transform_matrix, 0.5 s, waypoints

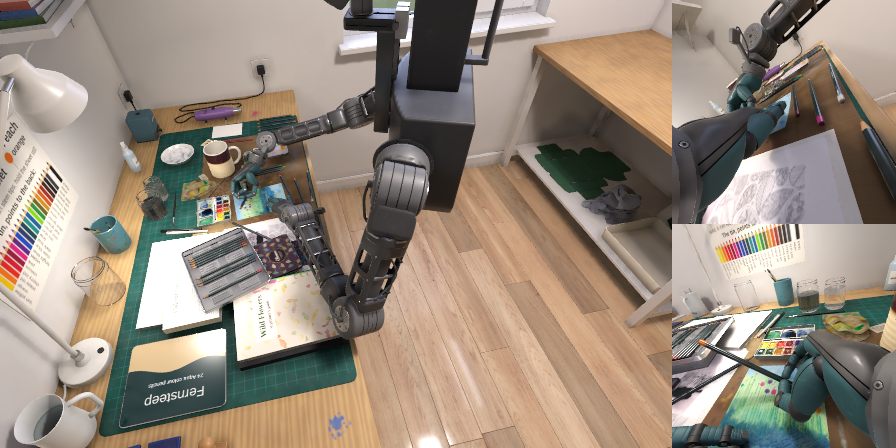R 582 -40 764, -27 65 -71, 92 38 -1, 0, tips 18 36 106, 19 53 107, 6 45 62, -10 44 56. L 425 -3 724, 19 -18 -97, -71 66 -26, 22, tips 55 -104 75, 23 -135 107, 4 -147 108, -15 -136 106. Base. Camera 23 804 1678, 18 -64 -75, -98 -22 -5
right matrix: -0.265 0.925 -0.273 0.582 0.654 0.381 0.653 -0.040 0.708 -0.006 -0.706 0.764; gripper: 0.000; thumb: 0.018 0.036 0.106; index: 0.019 0.053 0.107; middle: 0.006 0.045 0.062; ring: -0.010 0.044 0.056
left matrix: -0.683 -0.706 0.189 0.425 -0.731 0.660 -0.176 -0.003 -0.001 -0.259 -0.966 0.724; gripper: 0.022; thumb: 0.055 -0.104 0.075; index: 0.023 -0.135 0.107; middle: 0.004 -0.147 0.108; ring: -0.015 -0.136 0.106
base: 0.000 0.000 0.000

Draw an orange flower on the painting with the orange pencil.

right matrix: -0.262 0.925 -0.275 0.576 0.653 0.380 0.655 -0.036 0.711 -0.008 -0.703 0.763; thumb: 0.019 0.050 0.099; index: 0.023 0.037 0.092; middle: 0.006 0.045 0.063; ring: -0.010 0.043 0.056
left matrix: -0.677 -0.721 0.146 0.420 -0.736 0.663 -0.139 0.000 0.004 -0.202 -0.979 0.712; gripper: 0.006; index: 0.023 -0.123 0.116; middle: 0.004 -0.144 0.111; ring: -0.015 -0.132 0.110
